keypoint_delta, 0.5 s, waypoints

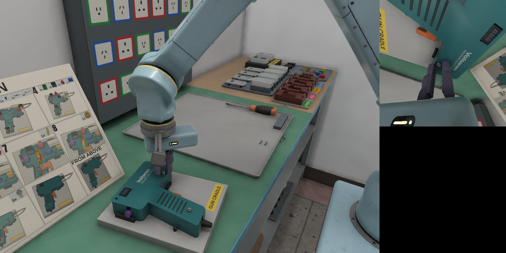R -59 347 473, -1 100 0, -95 0 -31, 14. Base. Camera 414, 1 46 89, 100 -1 0

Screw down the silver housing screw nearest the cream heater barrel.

R505500495472500524530500477 B500500500
